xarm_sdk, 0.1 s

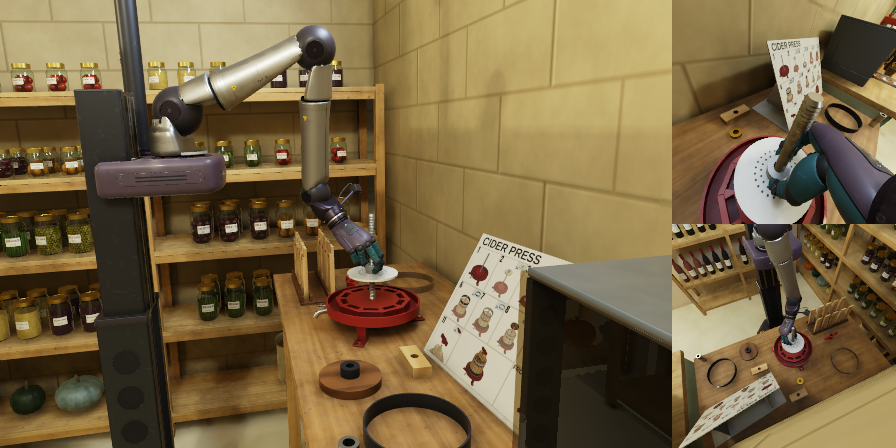R 509 -66 161, 35 14 -93, 38 -93 0, 28, tips 16 21 125, 24 65 125, 7 64 125, -10 43 56, -22 41 51. Base. Camera 199 -1204 515, 19 96 -20, 98 -20 -3
arm.set_servo_cartesian([509.0, -65.8, 160.8, 179.8, -22.2, 22.2])
arm.set_gripper_position(250)
arm.move_thumb(15.7, 21.1, 124.7)
arm.move_index(24.1, 65.1, 125.1)
arm.move_middle(6.6, 63.6, 125.0)
arm.move_ring(-10.2, 42.9, 56.2)
arm.move_little(-21.8, 41.5, 51.2)
base.move(0.0, 0.0, 0.0)

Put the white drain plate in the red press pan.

arm.set_servo_cartesian([508.5, -66.1, 113.7, 179.8, -22.3, 22.2])
arm.set_gripper_position(122)
arm.move_thumb(16.8, 37.2, 121.6)
arm.move_index(23.0, 58.4, 123.3)
arm.move_middle(6.2, 56.1, 122.1)
arm.move_ring(-10.6, 42.5, 55.6)
arm.move_little(-21.1, 40.6, 51.9)
